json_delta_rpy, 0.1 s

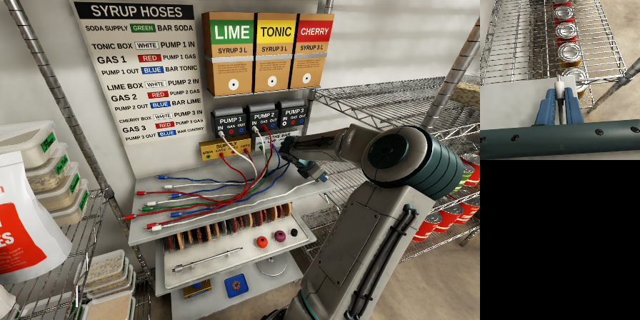R 436 -417 41, -6 -71 -70, -100 10 -1, 13. Base. Head -23 34. Camera 5 115 531, 76 -33 -56, -39 -92 0

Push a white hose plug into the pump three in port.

{"arm": {"position": {"x": 13.4, "y": 3.8, "z": 18.9}, "rotation": {"roll": 0.1, "pitch": 0.0, "yaw": 2.9}, "grip": 0.00}}
